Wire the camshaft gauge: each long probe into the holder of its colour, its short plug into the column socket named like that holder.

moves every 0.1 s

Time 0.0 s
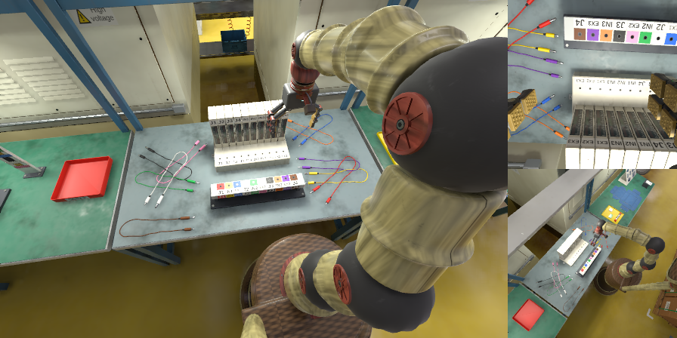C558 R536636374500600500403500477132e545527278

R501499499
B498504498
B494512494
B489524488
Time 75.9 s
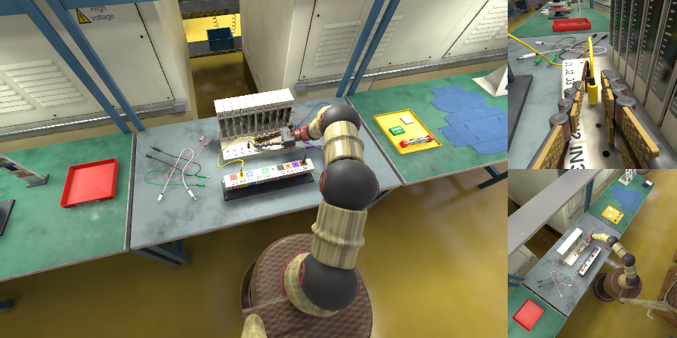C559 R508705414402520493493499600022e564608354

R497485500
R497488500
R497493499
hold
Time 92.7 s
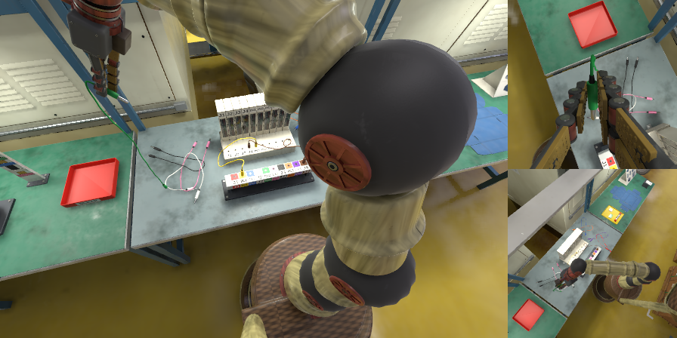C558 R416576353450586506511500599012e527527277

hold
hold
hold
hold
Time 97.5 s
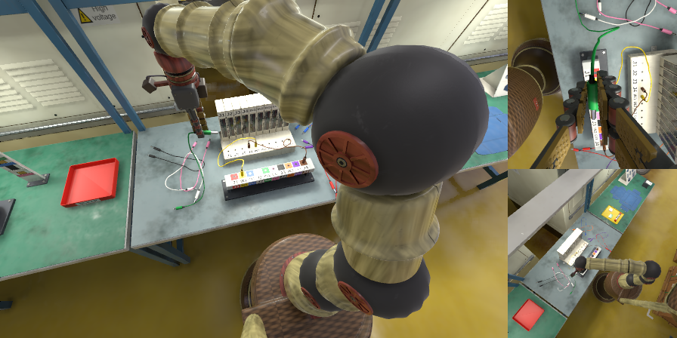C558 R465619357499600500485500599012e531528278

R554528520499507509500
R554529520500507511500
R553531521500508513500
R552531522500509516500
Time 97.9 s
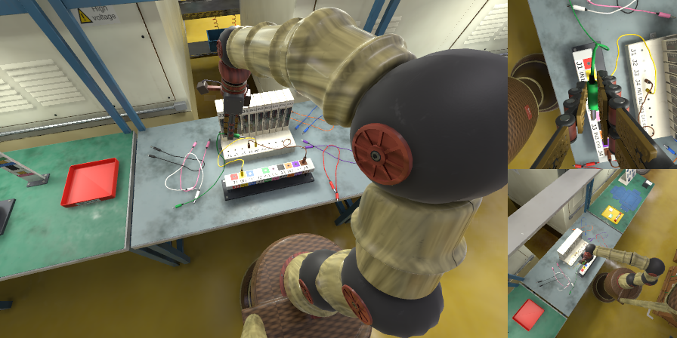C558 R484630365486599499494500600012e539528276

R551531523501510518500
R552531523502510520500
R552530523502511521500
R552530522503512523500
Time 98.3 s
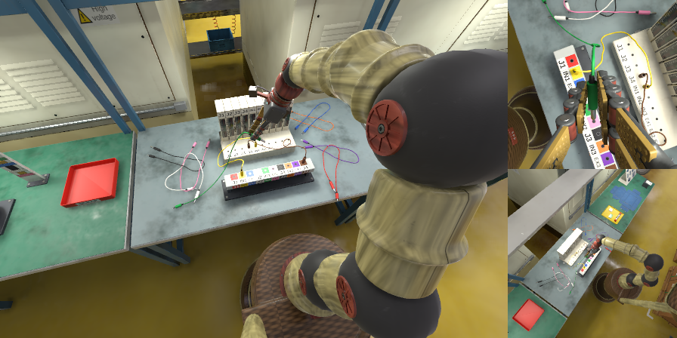C558 R504643374460591503508500600012e545531282

R549532518505513526500
R537536498507514528500
R523538477508515529500
R506539467510515529500
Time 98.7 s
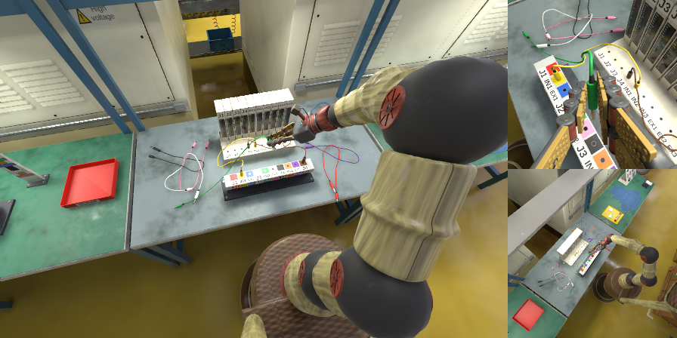C559 R521659376428566522529500596012e554538289

R495540469511514529500
R491543483511513526500
R493543495511512523500
R496535500509509517500
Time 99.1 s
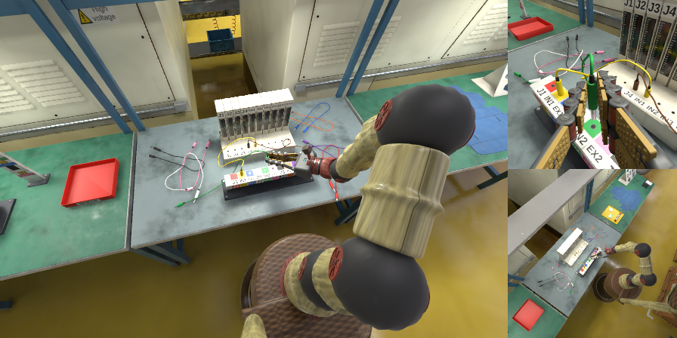C558 R520676370416531544546499589012e565557305

R499524499507507512500
R499510498
R499502497502501502500
hold
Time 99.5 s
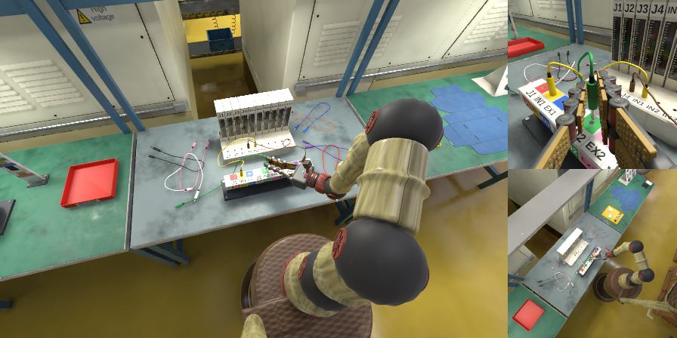C558 R519683369416519551552499585012e569568312

hold
R499499500
hold
hold
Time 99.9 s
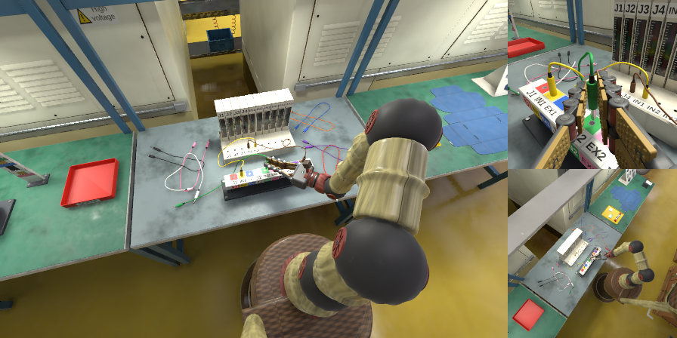C558 R519683369416519551552499586012e569568312

R498499499
R497499499
hold
hold
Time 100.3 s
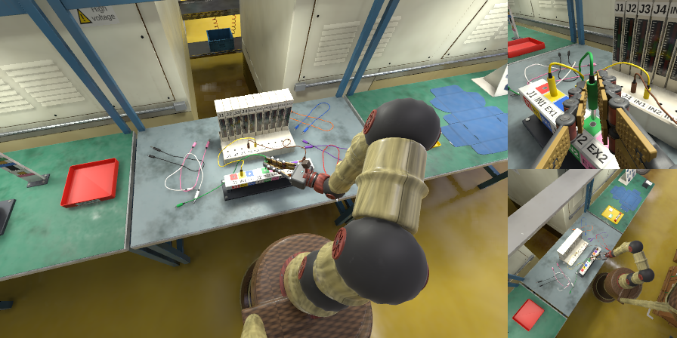C558 R518683369416519551552499586012e568568312

R500498499
hold
R500499499
R500502499
R499504498500500501500
R499504498
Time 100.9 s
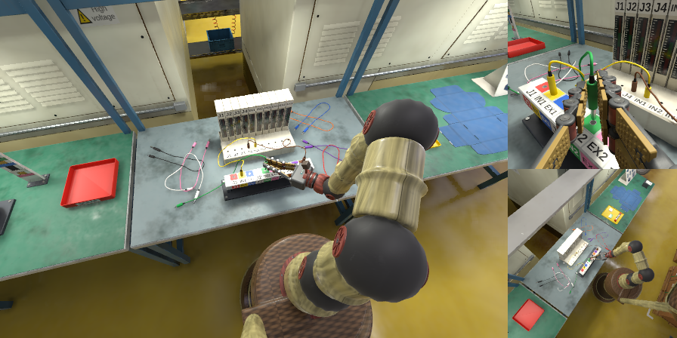C558 R518684369416518551552500586012e569569313

R500504499
R500506499
R500507498
R500507498
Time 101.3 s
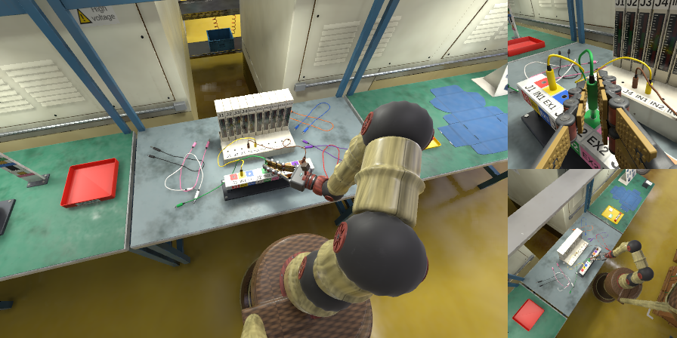C558 R518687369416518551552500586012e570572315

R500507499
R500508499
R500509499
R500508499
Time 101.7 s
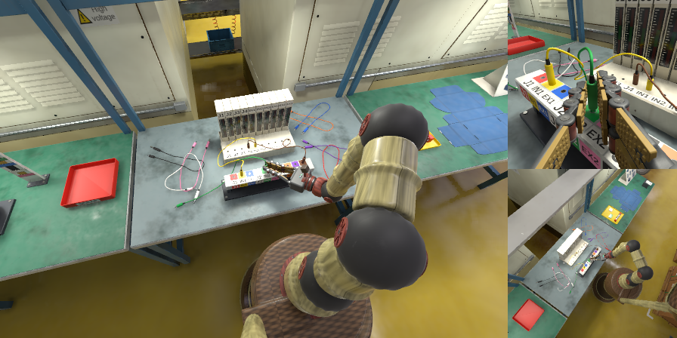C558 R518690369416517551551500586012e570575317

R499509499
R499511499
R499509499
hold
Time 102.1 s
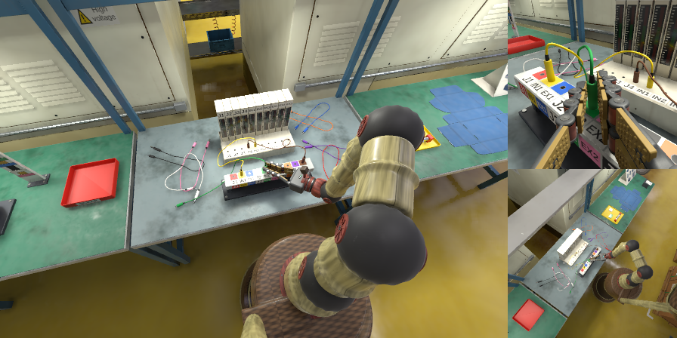C558 R518692370415516551551499586012e571578320

hold
R499502499
R499498499
R499497499
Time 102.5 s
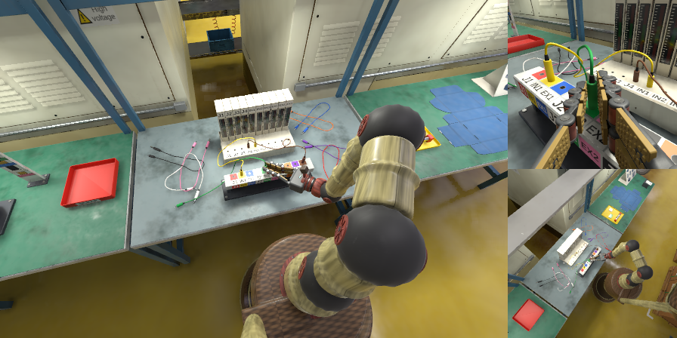C558 R518692369416518551552500586012e571577319

hold
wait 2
R500497499501500500511
R500498499
hold
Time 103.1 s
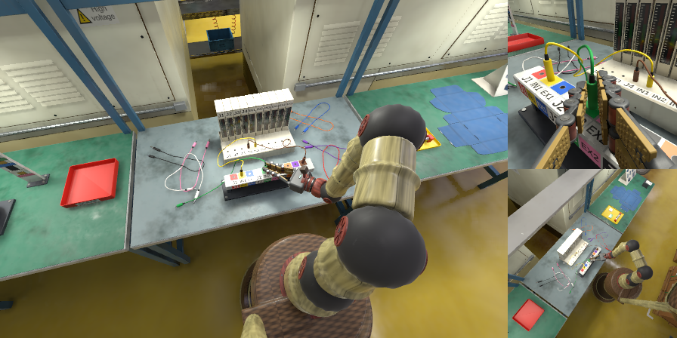C558 R518692369416518551552499586012e571576318

R501497498
R506493496
R510488492
R512477491
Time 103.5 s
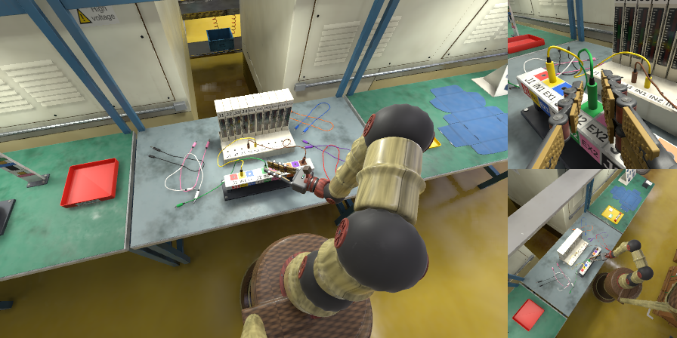C558 R521689367416518551552499586023e572574316

R511469492500499500516
R508468493499492497500
R504473492497483493500
R501476491497475488500
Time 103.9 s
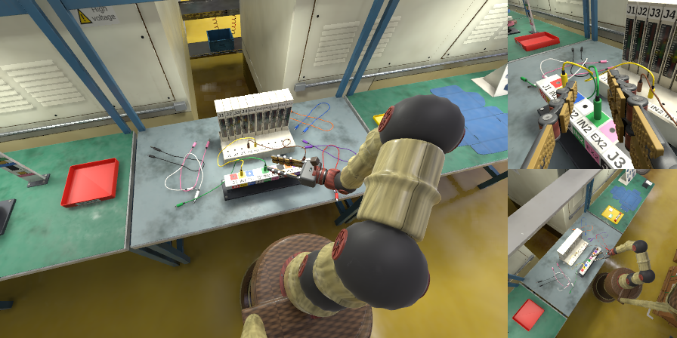C558 R524677365411525538539498592039e571563309

R499479488498471486500
R495482486500469485500
R490487484502469485500
R485492483504469486500
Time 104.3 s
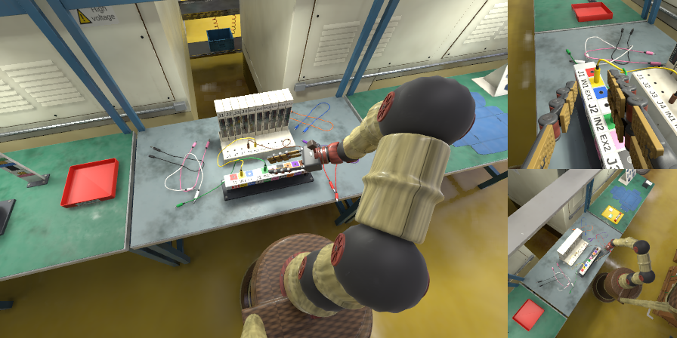C558 R522672360409541505503494600039e565553306

R482496482505469486500
R479499483507469487500
R476501484508469488500
R473504484510469489500
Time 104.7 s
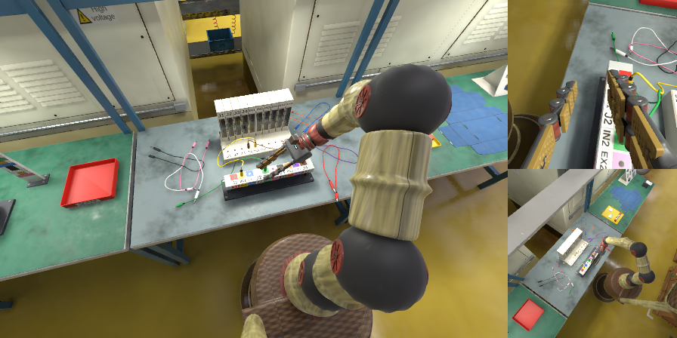C558 R513672352426560469454489588039e555550307

R471507484511469490500
R468508485512469491500
R466510486512470492500
R464512488512470494500
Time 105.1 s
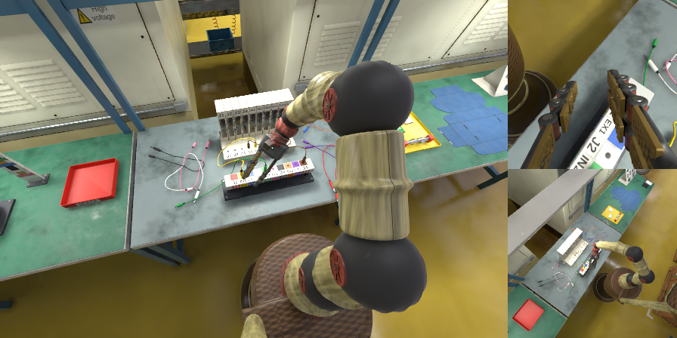C558 R500676347452575454420485558039e543548307

R463513489513470495500
R461514490513470496500
R460514491514470498500
R459515491514470499500
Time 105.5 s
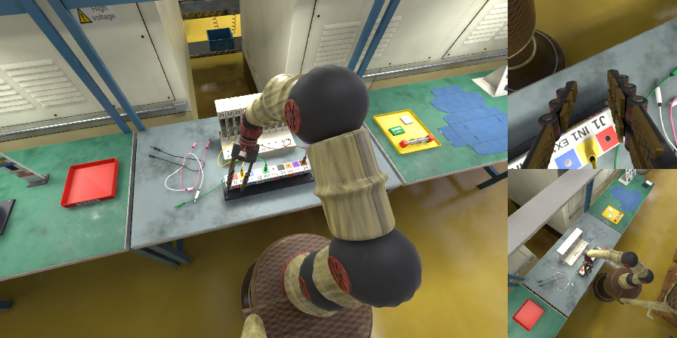C558 R484682343477585453403483516039e529550306

R458515493514470500500
R458516495513470502500
R458516496513470503500
R458516497513470504500
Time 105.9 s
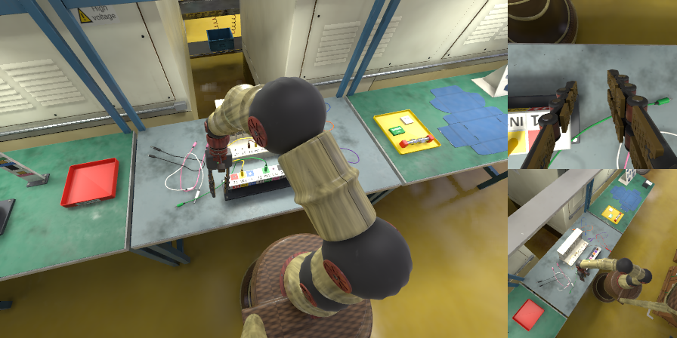C558 R467690341494593464406483470039e516553304

R458516498513469505500
R459516498512469506500
R460516499511469506500
R461515500510469507500
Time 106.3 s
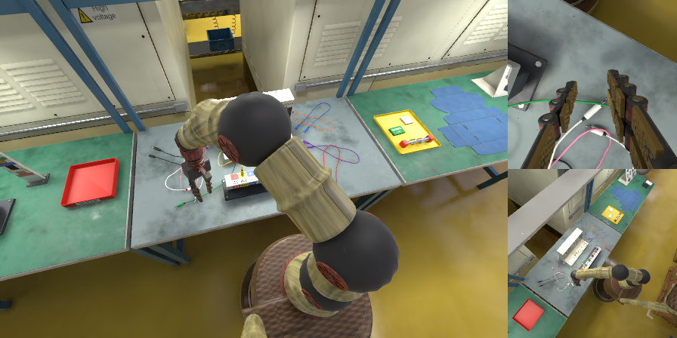C558 R450697341501598478430485431039e505557302

R463516501509469508500
R466515502508469509500
R468514503507469510500
R471513502506469510500
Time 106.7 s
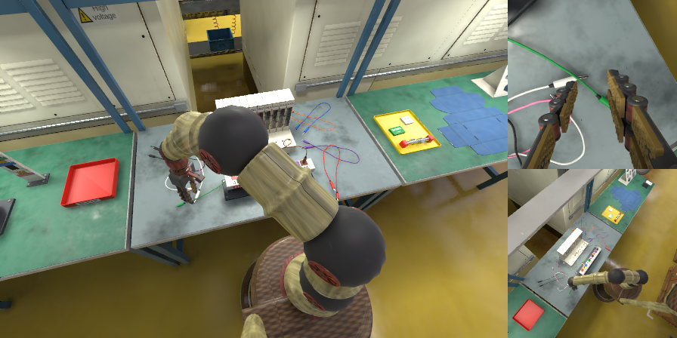C558 R435703342497599488468487406039e497562301

R474513502505469511500
R478512502503468510500
R482511502502468510500
R487509502500470509500
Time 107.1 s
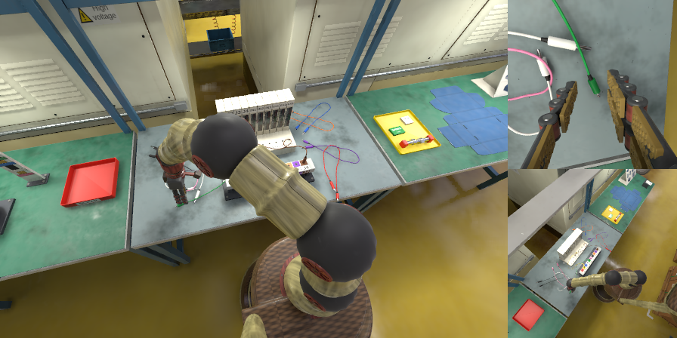C558 R426708342490599489509490401039e493567302

R493508501499474508500
R497505500499480506500
R500504499499486503500
R500500499500493502500
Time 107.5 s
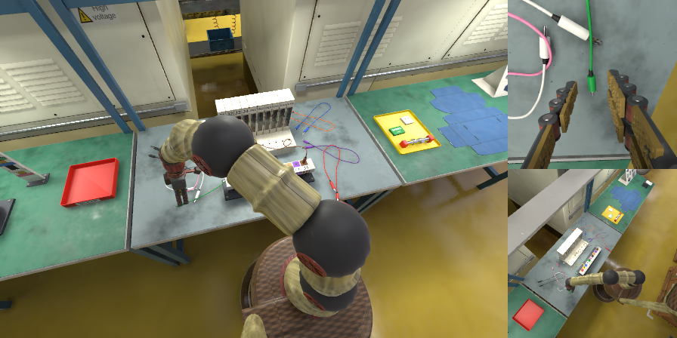C558 R424712342486598484538490408039e492571305

hold
R502498499500500500500
hold
hold
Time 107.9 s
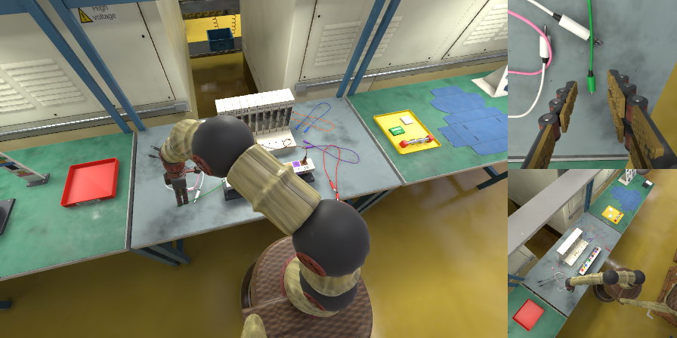C558 R424712343486598483540490409039e492571305

R500508499500499501483
R499518498
R499523497
R498518497
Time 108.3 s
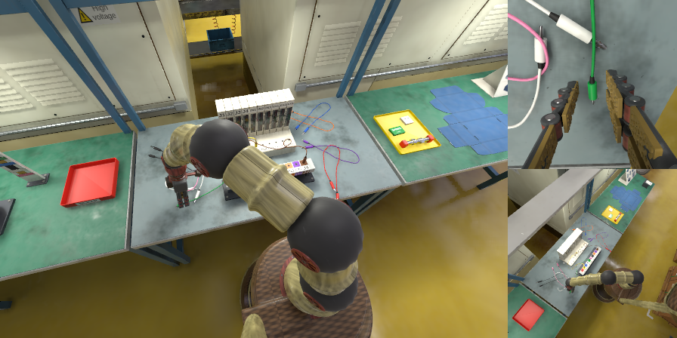C558 R423719342486597483541490409032e490575307

R499513496
R500510496
R500507498
R500504499
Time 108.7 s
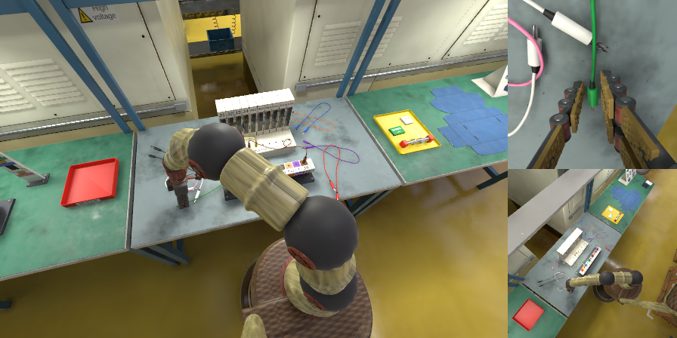C558 R422723341485598483541491409022e488578308

R501503499
R501503498500500500490
R501503498500500500490
R501503498500500500490
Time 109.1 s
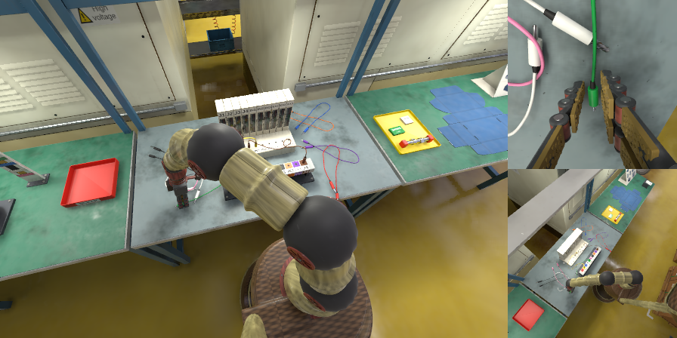C558 R422723342485598484541491409022e487578308

hold
R502502498499500500488
hold
hold
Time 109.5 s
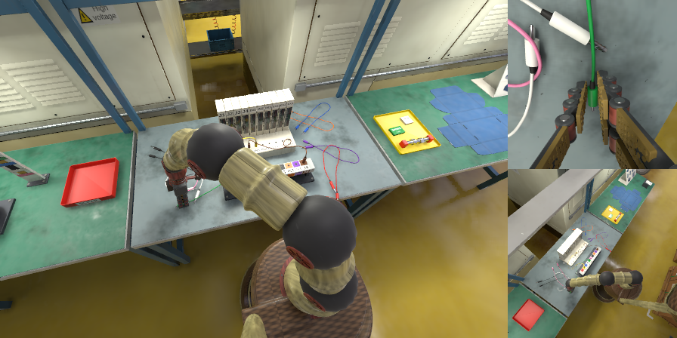C558 R422723341486598483541490409013e487578308

hold
hold
hold
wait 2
R501498501
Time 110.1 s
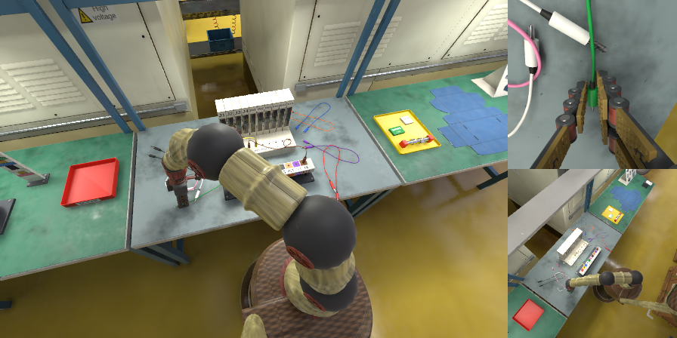C558 R422723341486598482541489409012e487578308

R501494501
R501484500
R501472499501501500500
R503462500501509499500
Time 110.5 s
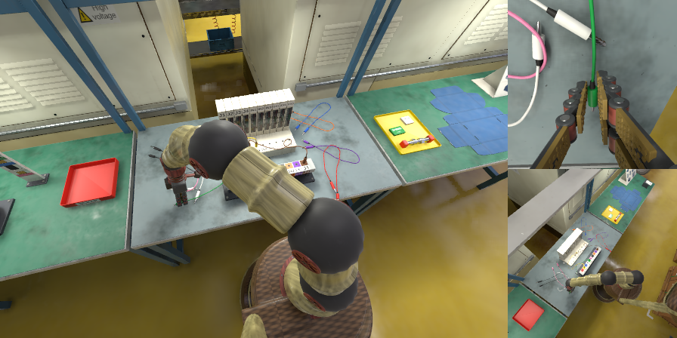C558 R423716341485598484540491409012e490574306

R505455501501518497500
R509446505501526495500
R513439508500529494500
R517435511499529494500
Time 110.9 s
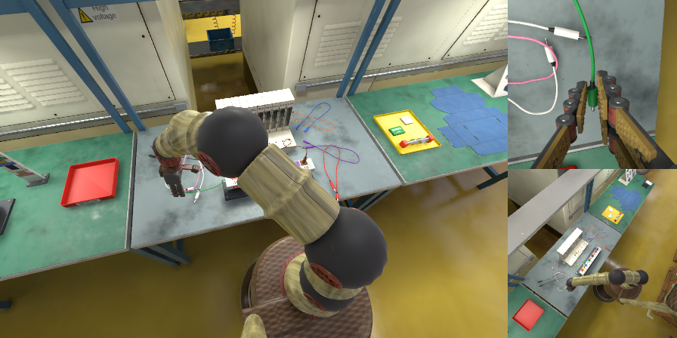C558 R426695344487599490504491401012e497561300

R521436512498528494500
R523437514498527494500
R524438515498526494500
R526438516497525495500
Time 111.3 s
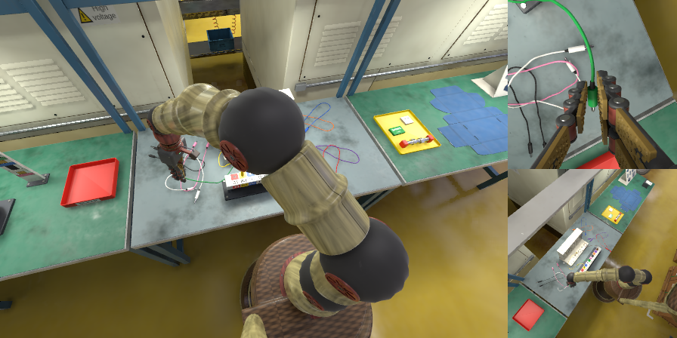C558 R435670349490599492467489406012e507549294

R528439516497525495500
R529440517496524495500
R529441518496524495500
R531442519496524496500
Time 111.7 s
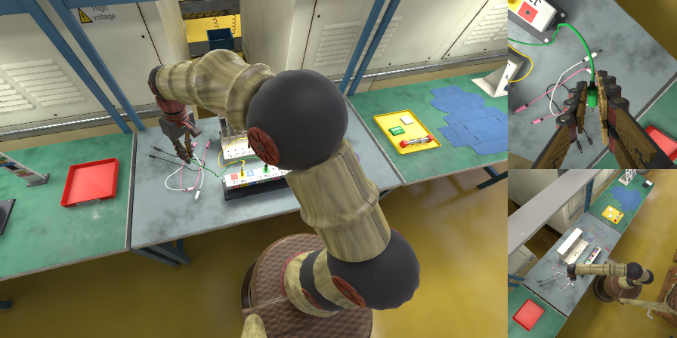C558 R446647357493599490437488423012e516541291

R532442520496523497500
R533442520495523497500
R533443521495523497500
R534445522495523498500
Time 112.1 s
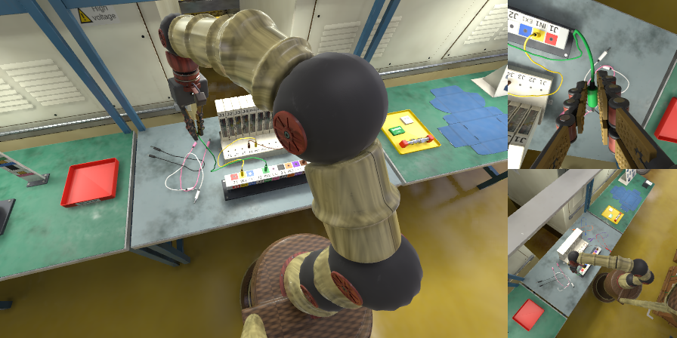C558 R458624365492599486416486448012e523536290

R535446522495523498500
R536447523494524498500
R537448524493524499500
R539450526493525499500
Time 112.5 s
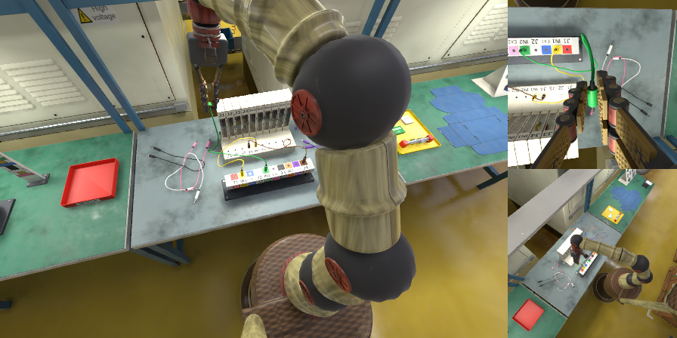C558 R472603374488597481403484479012e528534293

R541452527493525500500
R542455528492526500500e509509527
R544459529491528501500e511511532
R546466532490530502500e513512536
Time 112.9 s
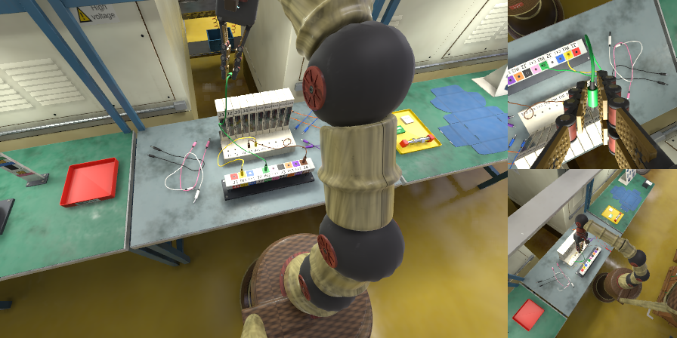C558 R488586386479595477403483519012e533535301

R547473534489531504500e517513539
R547488535488532505500
R545504534487531506500
R539523532486530508500
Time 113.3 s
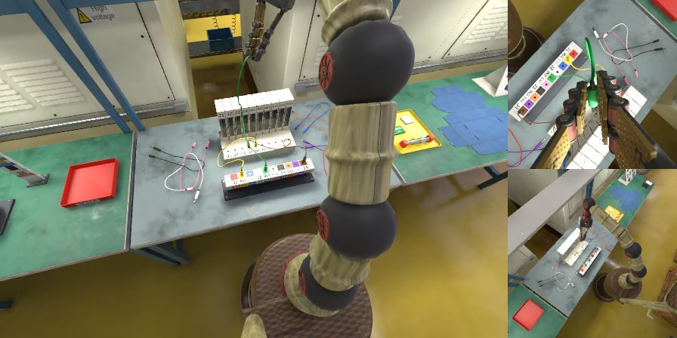C558 R506583400461588474422484560012e540540313

R533538528486528510500
R526551523487525511500
R520557518488522511500
R514561513490518511500
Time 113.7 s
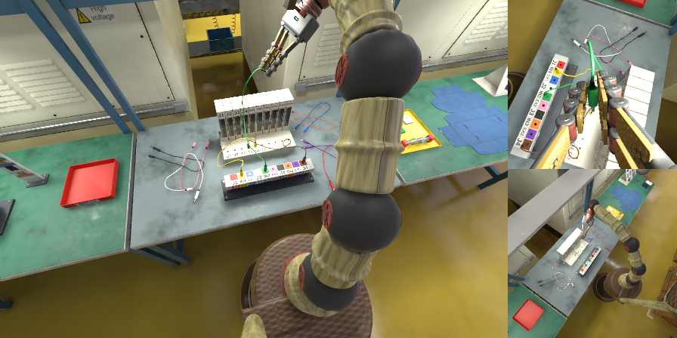C559 R514601408442577474446487583012e549546321

R510563511491516511500
R507564509492514511500
R504564507493513511500
R503565505494512511500
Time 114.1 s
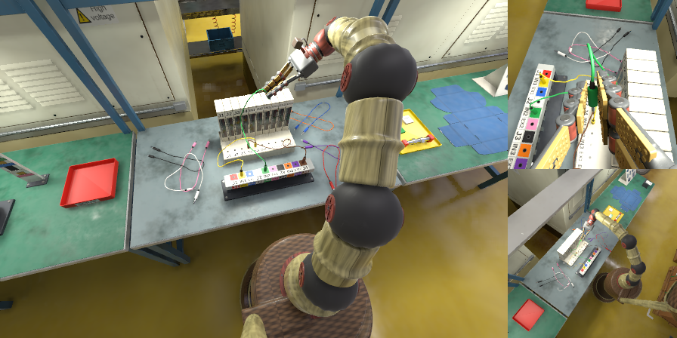C559 R518631413424562480468492594012e556554327

R502564504495512511500
R501564503495511511500
R500564502496510511500
R499565502496510512500
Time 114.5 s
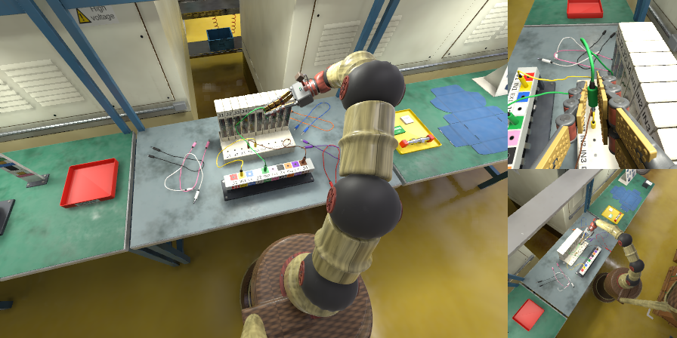C559 R518657415413548488483495598012e561566335

R499564502497510512500
R499564501498510512500
R498563500499510512500
R498559499499510512500
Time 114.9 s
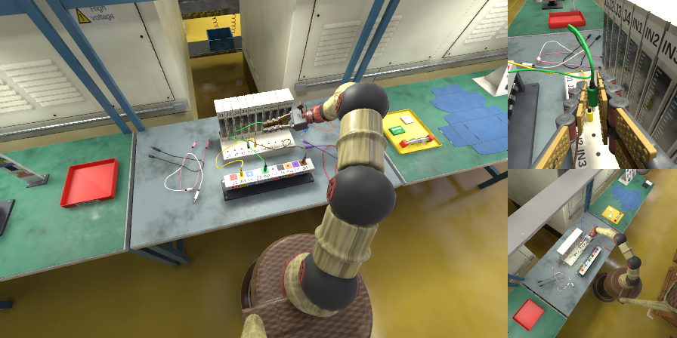C559 R518683416405531499498497600012e567584344

R498552499499508510500
R499540499500506508500
R499527499501505505500
R499512499501503503500
